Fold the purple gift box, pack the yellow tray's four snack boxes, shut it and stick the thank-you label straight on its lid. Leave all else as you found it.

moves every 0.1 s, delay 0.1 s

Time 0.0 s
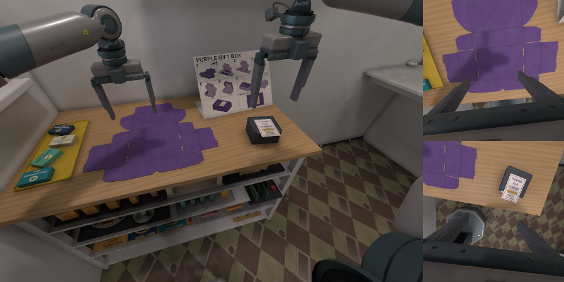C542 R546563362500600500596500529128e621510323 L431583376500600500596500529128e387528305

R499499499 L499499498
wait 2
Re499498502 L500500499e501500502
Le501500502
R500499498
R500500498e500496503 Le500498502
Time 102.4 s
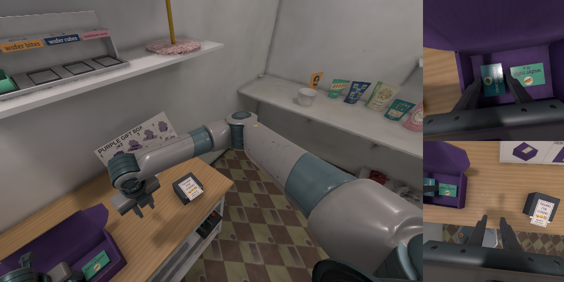C542 R441650320490599509568500573034e524580350 L372695274485598514568500573066e338579210

L481439471499496500500
L464456454499492500500
L449475442499486500500
L440486441500479500500
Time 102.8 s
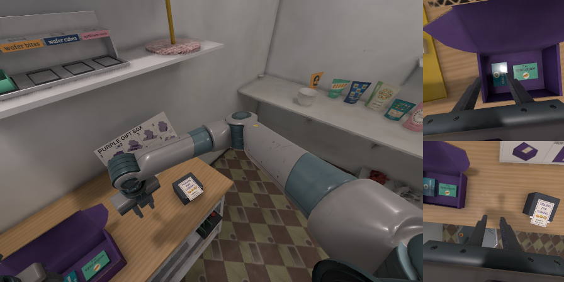C542 R440649320490599509568500573034e524580350 L364677264484598513564501577066e337562193

L437491452500470500500
L437492465500462500500e507478474
L441494478500456501500e503491487
L443496486500454501500e500499496
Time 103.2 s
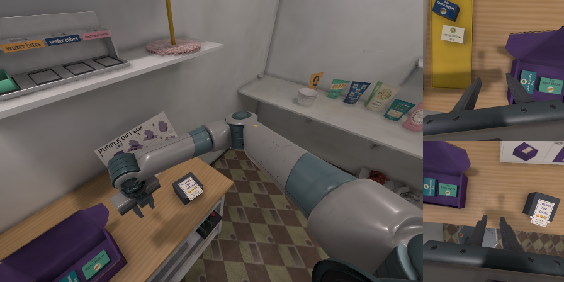C542 R441649321490599509568500573034e525580351 L343673250481598506533500595066e340552182

L445500489500453501500e499504505
L445503489500453501500e497508510
L443508488500453501500
L441514489500454501500
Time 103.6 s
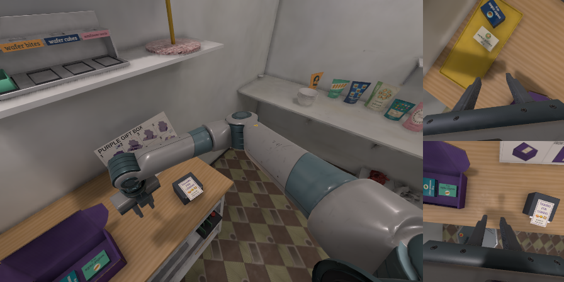C542 R441649320490599509568500573034e525580350 L323674246480598495478500598066e339554184

L436524488500458501500
L435533488500463501500
L443535489500474501500
L457532492500485501500
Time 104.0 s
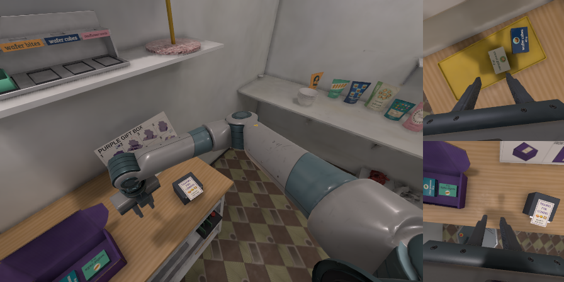C542 R441649320490599509568500573034e525580350 L302683242485598486435501576066e337561194

L475521495500494502500
hold
hold
hold
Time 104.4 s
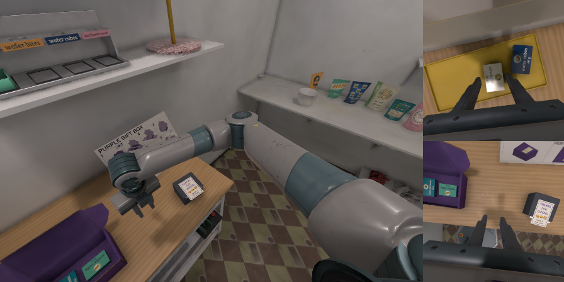C542 R441649320490599509568500573034e525579350 L293690240485598484428500569066e337566198

L501499499500500500500
hold
hold
hold
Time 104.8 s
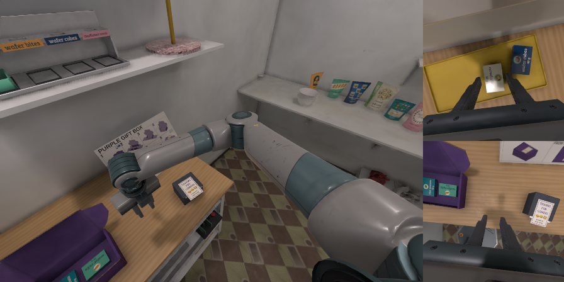C542 R441649320490599509568500573034e525579350 L293690240485598484428500569066e337566198

L503511499501500500504
L503523499
L503529498
L502526499e500515518
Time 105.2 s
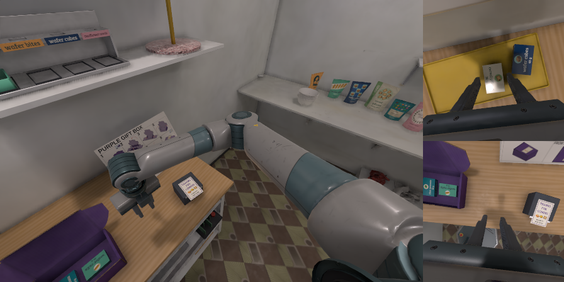C542 R441649320490599509568500573034e525580350 L293695240486598485428500569070e337569200

L501517499e500511514
L501507500
hold
hold
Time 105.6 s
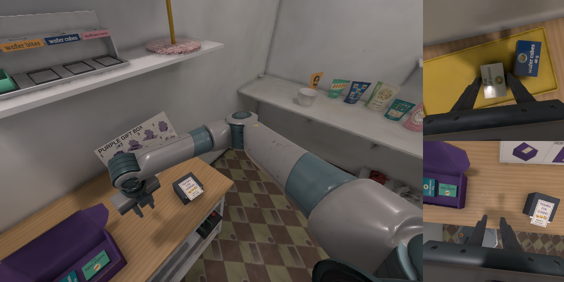C542 R441649320490599509568500573034e525580350 L293701240486598485428500569070e337571203

hold
hold
L501499499500500500497
hold
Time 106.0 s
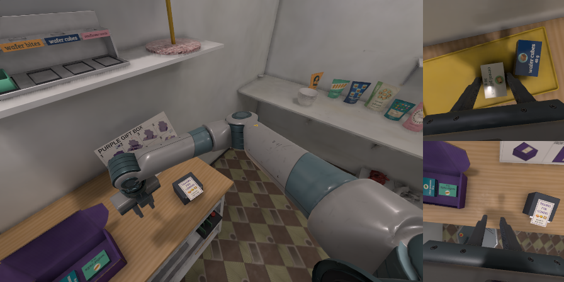C542 R441649320490599509568500573034e525580350 L293701240486598485428500569070e337571203

L501498499500500500497
hold
L501498500500500500497
hold
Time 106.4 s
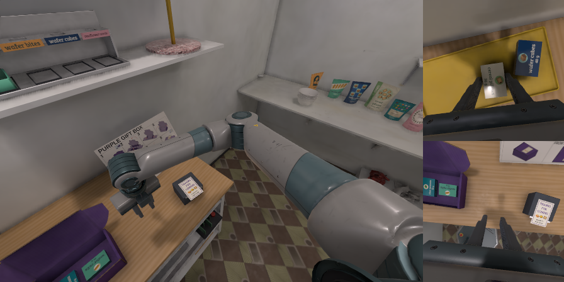C542 R441649320490599509568500573034e525580350 L293701240486598485428500570061e337571203

L502499500500500500497
hold
L501498499500500501497
L501498499
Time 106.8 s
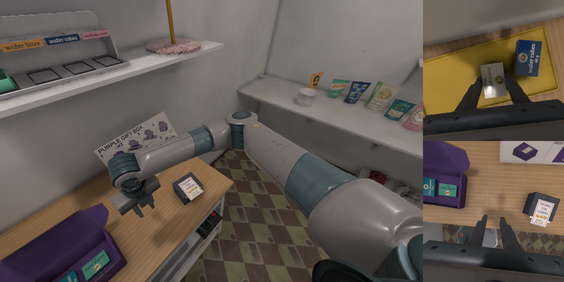C542 R441649320490599509568500573034e525580350 L293701240486598485428500570056e337571203

L501498499500500500497
hold
L502498499500500500497
hold
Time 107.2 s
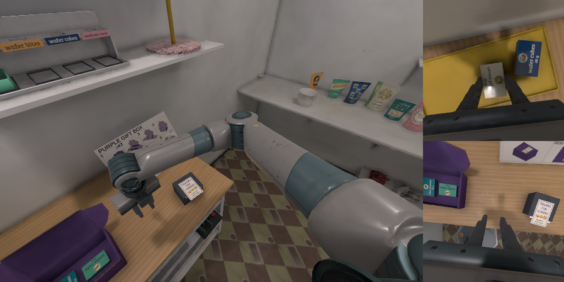C542 R441649320490599509568500573034e525580350 L293701240486598485428500570055e337571203

hold
L501497500
L502487500
L503469500501501500500
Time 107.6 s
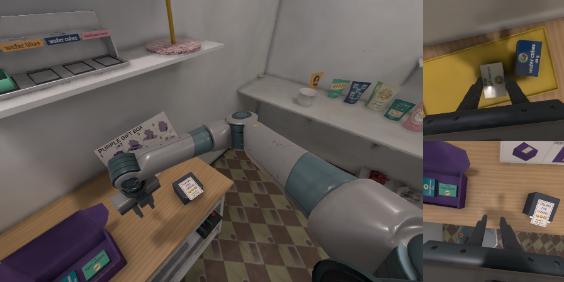C542 R441649320490599509568500573034e525580350 L293701240485598485428500569055e337571203

L515452502501503500500
L534440505500508500500
L553442508500517500500
L564452509500530500500
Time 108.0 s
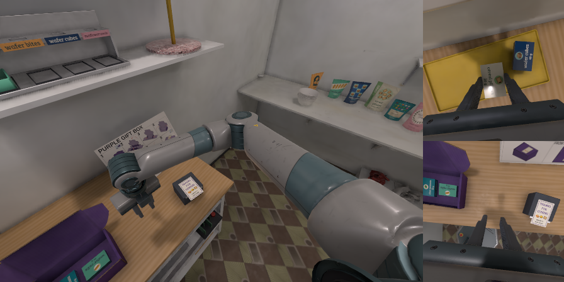C542 R441649320490599509568500573034e525580350 L300686241485598486432500573055e338560191

L567467510500541500500
L567478510500547500500
L564486510500550499500
L563491510499550499500
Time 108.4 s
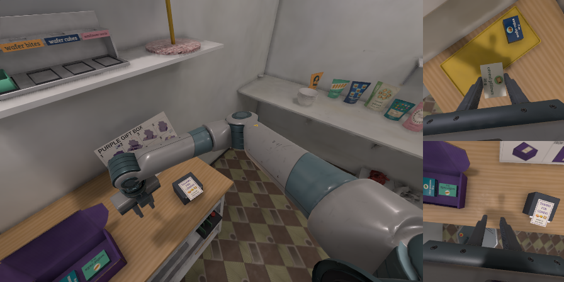C542 R441649320490599509568500573034e524580350 L321674245479598495472499596055e340552183

L562496511499550499500
L562500512500550500500
L565502519500547500500
L570503532500542499500
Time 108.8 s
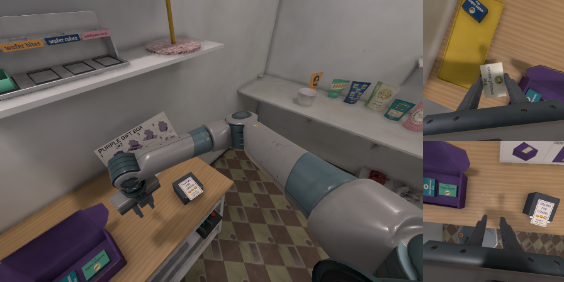C542 R441649320490599509568500573034e525580350 L341673249479598506530500595055e340552182

L572503547500533499500
L570503559500522499500
L568502567500513500500e491552571
L566502570500508500500e496553581
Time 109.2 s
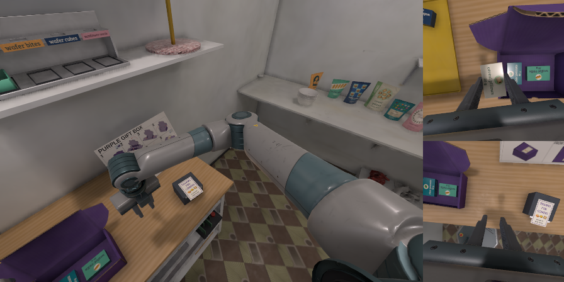C542 R441649321490599509568500573034e524580350 L365675265484598513563500578055e336566199

L559510566500506500500e503550583
L550525556500505500500e510549575
L536540540e514545558
L522549524e514538538
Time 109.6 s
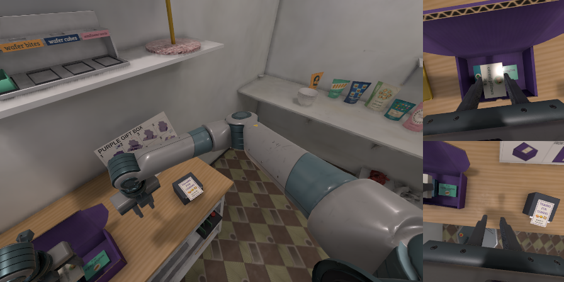C542 R441649320490599509568500573034e524580350 L384680286485598514568500573055e339583224

L510545512
L504533504
L502519500
L502508500
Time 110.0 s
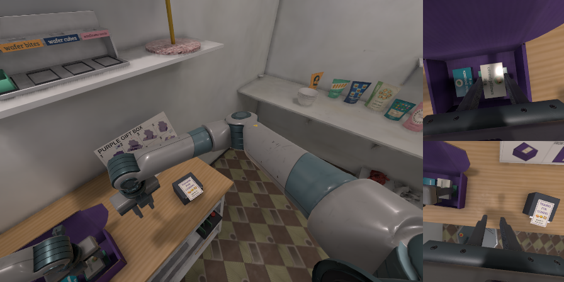C542 R440649320490599509568500573034e524580350 L387695290485598514568500573055e342591229

hold
hold
hold
hold
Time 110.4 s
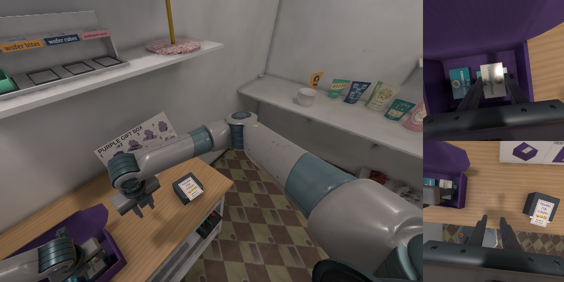C542 R440649320490599509568500573034e524580350 L387696291485598514568500573055e342592230

L500499499500500500512
hold
L501499499
hold
L501491498
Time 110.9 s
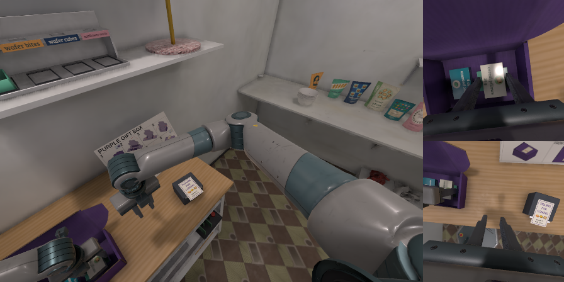C542 R440649320490599509568500573034e524580350 L387696290485598514568500573067e342592229

L500477496
L494459489
L485444477500499500500
L471445462500498501500
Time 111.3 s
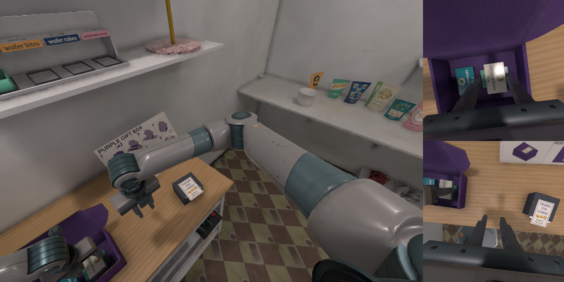C542 R440649320490599509568500573034e524580349 L385685287485598514568500573067e339585224

L458461448500497501500
L449478438500495501500
L443489433500495501500
L439494434500492501500
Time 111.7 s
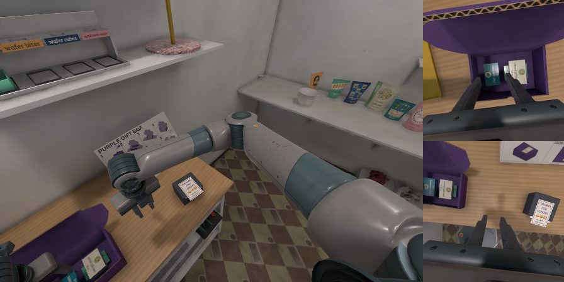C542 R441649320490599509568500573034e524580350 L369675269484598514565500576067e336568200

L435495440500488501500
L428495452500481502500
L420494466500472504500
Re499500500 L413494480500464505500e504490487
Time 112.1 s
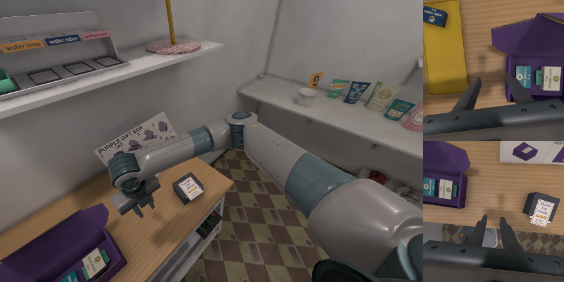C542 R441649321490599509568500573034e524580350 L345674252479597510549501587067e339553184

L410495490500459505500
L410498495501457505500
L410502497501457506500
L412507498500458506500
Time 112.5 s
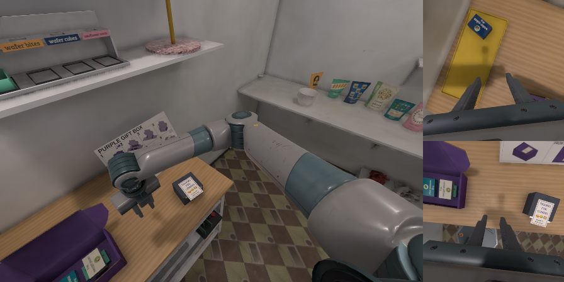C542 R441649320490599509568500573034e525579350 L314674249472596499502502600067e339554185

L413512498500460506500
L417518499500464505500
L424526498500471504500
L433531499500478504500e496539554
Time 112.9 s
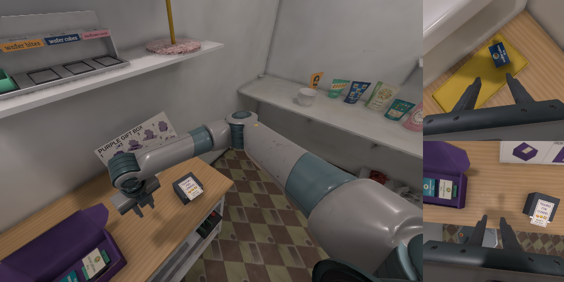C542 R441649320490599509568500573034e525579350 L285679249471595486459501591067e337564198

L447533499500486503500
L462528500500492503500
L479517499
L492508499500499502500
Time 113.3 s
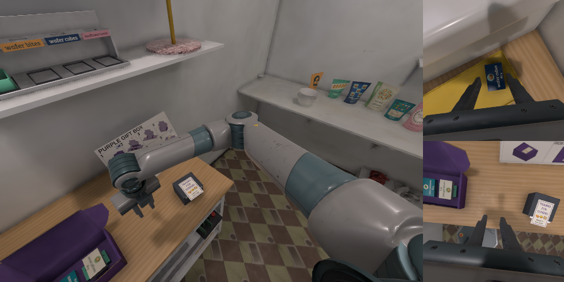C542 R441649320490599509568500573034e525579350 L270690248472594482447500585067e337574211

hold
hold
hold
hold
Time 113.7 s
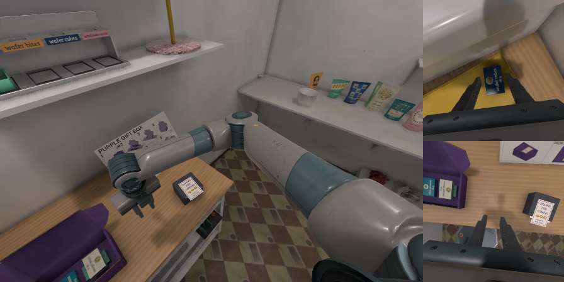C542 R441649320490599509568500573034e525579350 L269690249471594482447500585067e337575212

hold
hold
hold
hold
L503511499500499500504
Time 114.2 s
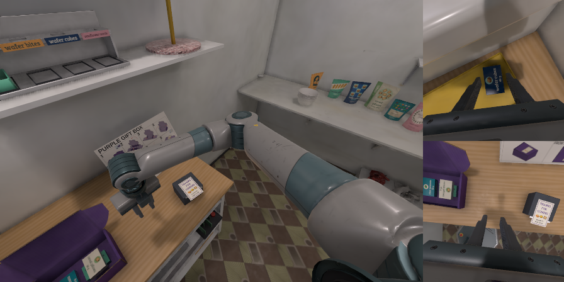C542 R441649320490599509568500573034e525579350 L269690249471594482447500585067e337575212

L504523498
L505529498
L503525497
L502516499
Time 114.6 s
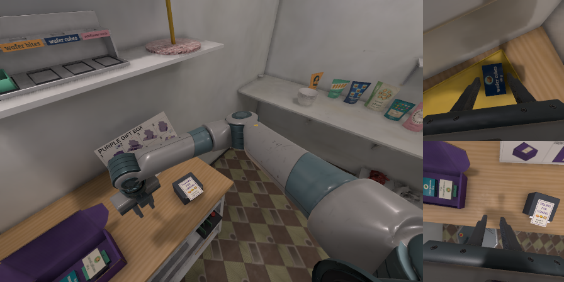C542 R441649320490599509568500573034e525579350 L270699248471594482447500585071e338581215

hold
hold
hold
hold
hold
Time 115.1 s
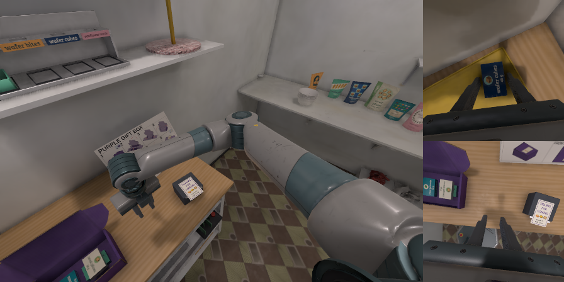C542 R441649320490599509568500573034e525579350 L270701248471594482447500585071e338582216

hold
L501498498
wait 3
L502498499500500500497
hold
